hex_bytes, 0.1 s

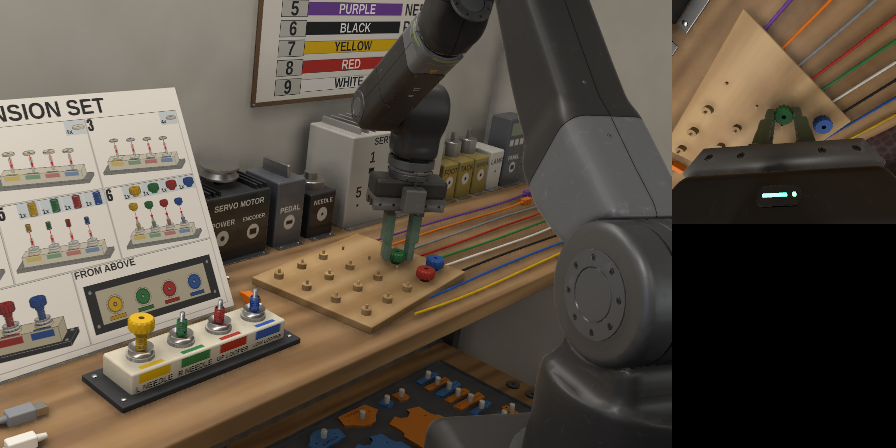R 148 460 1161, 0 100 -1, 98 1 22, 26. Base. Camera 492, 4 34 94, 99 -11 0

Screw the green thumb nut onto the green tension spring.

7FF7FE7D2800800800E24800800800
